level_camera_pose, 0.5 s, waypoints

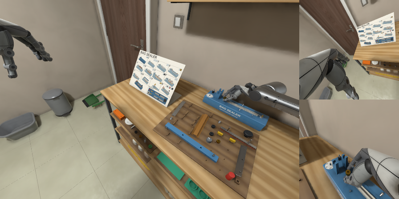R 497 488 593, -48 85 19, 33 -3 95, 9, tips 15 32 134, 17 70 135, 7 45 77, -11 43 70. L -373 156 356, 0 100 0, -6 0 -100, 104, tips 9 10 133, 25 -112 135, 6 -113 135, -11 -113 131. Base. Camera 570, 0 65 76, 100 0 0
R624622398452585519533497595009t500500500i500500500m500500500r500500500 L407539339500600500494500400104t500500500i500500500m500500500r500500500 B500500500

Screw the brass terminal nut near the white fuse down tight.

R624621399448585495484496599009t501501500m499501502r500500501
